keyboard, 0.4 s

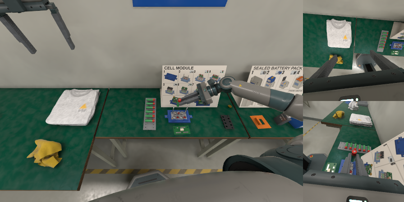R 180 579 437, -82 57 0, 0 0 100, 17. L -379 232 436, 0 100 0, 98 0 22, 128. Base. Camera 1532, 0 79 61, 100 0 0

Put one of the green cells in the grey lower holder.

R> a3 f66 x16
